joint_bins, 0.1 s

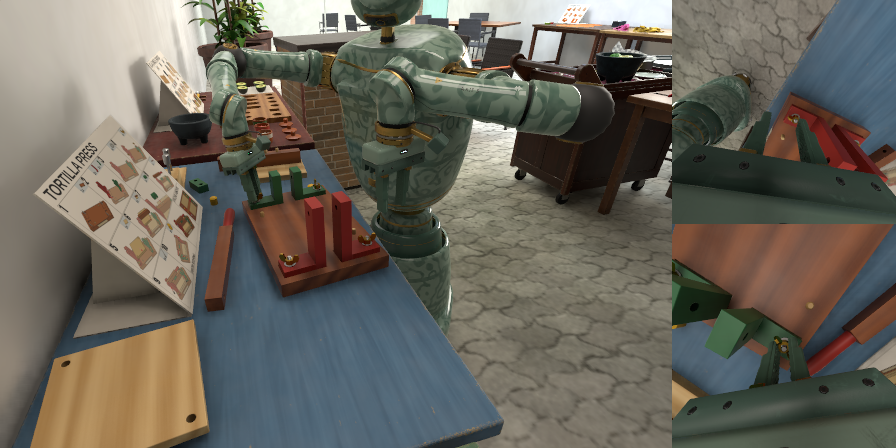R joints 117 22 -109 90 -95 83 -78, 535 -59 63, -8 15 -99, 89 45 0, 14. L joints 118 68 -91 122 141 -120 -1, 443 304 143, 0 0 -100, 99 -11 0, 36. Torso joints 202. Base. Camera 946 728 483, -56 -65 -51, -75 66 -3

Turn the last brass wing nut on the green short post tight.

128 128 128 128 128 128 128 0 128 128 128 128 128 128 128 83 128 128 128 128
